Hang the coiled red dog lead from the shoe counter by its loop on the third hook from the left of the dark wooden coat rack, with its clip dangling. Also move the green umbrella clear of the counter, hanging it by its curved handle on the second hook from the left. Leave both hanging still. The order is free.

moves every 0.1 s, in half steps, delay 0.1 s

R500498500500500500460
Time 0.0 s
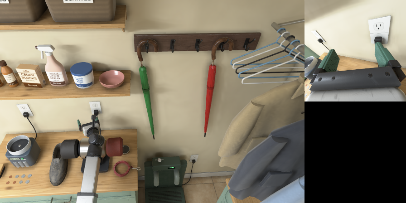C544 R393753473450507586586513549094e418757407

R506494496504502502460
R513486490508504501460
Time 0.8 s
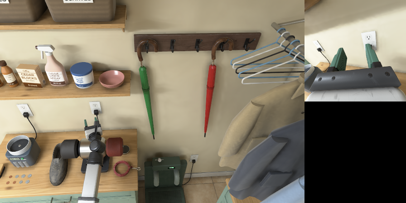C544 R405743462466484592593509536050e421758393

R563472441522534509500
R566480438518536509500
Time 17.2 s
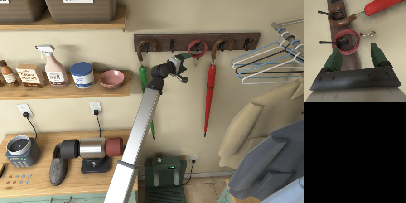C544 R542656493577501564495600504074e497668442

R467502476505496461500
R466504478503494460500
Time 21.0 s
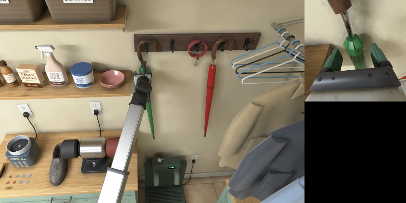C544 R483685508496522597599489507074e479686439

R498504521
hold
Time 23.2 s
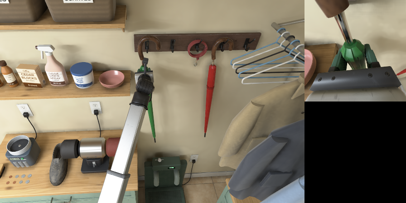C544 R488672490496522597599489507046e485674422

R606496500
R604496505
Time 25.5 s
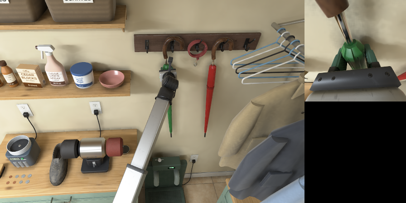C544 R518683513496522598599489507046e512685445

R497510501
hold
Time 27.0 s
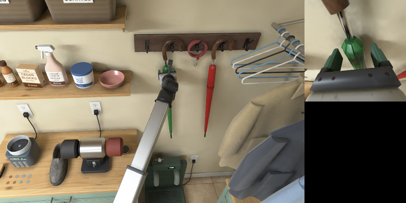C544 R518685508496522597599489507074e512685438

R499486422
R501492414
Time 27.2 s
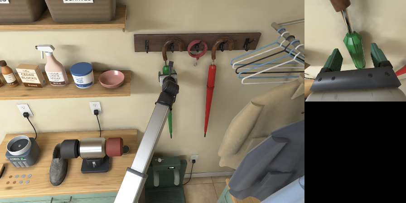C544 R518683501496522598599489507074e512684431

R501498412
R501500418
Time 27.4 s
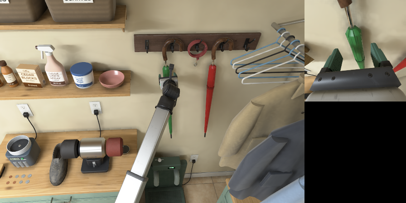C544 R519683492496522598599489507074e512685422

R498500430
R500500446
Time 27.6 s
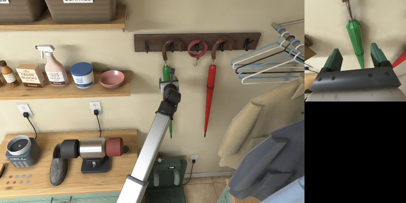C544 R519683484496522597599489507074e512685415

R501500461
R499500476
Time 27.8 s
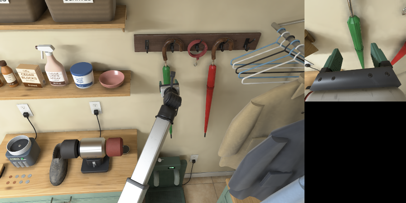C544 R519683479496522598599489507074e512685411

hold
hold
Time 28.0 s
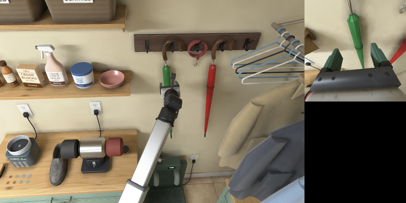C544 R519683476496522598599489507074e512686409

hold
hold
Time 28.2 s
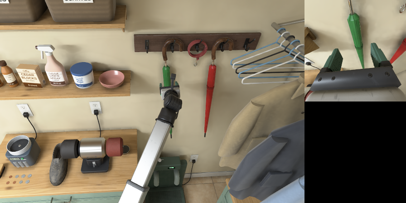C544 R519683476496522598599489507074e512685410

hold
hold
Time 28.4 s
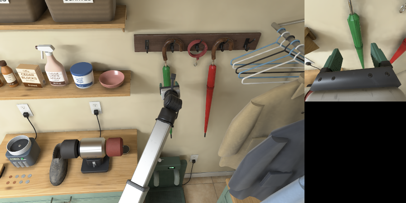C544 R519683476496522597599489507074e512685410

hold
hold
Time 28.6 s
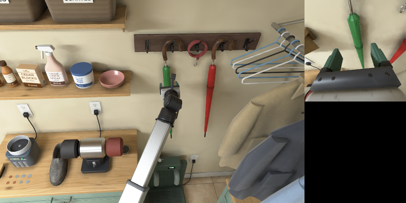C544 R519683476496522597599489507074e512685410

hold
hold
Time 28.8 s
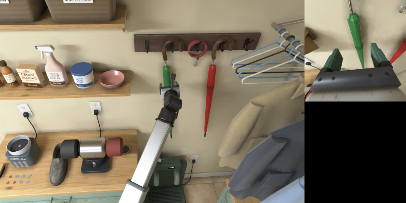C544 R519683476496522597599489507074e512686410

done
